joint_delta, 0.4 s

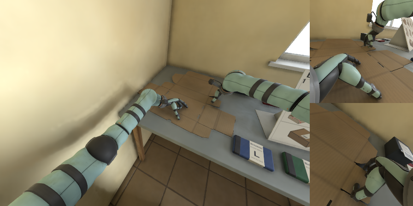R joints 85 68 -77 72 92 -71 96, 674 -377 11, -2 25 -97, 73 -65 -19, 29, tips 13 11 91, 13 69 91, 5 37 62. L joints 76 -2 -18 40 94 -69 15, 594 -178 8, -47 -62 -63, -77 64 -6, 62, tips 20 12 103, 13 -87 104, 5 -37 62. Torso joints 144. Base. Head -3 30. Camera 217 -5 455, 71 -4 -70, -5 -100 1

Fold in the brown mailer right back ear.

R503500499506493499508485t500500500i501489497m499500500 L497493503479498508466485t472480500i495514503m500501501 T499 B500500500 E499500
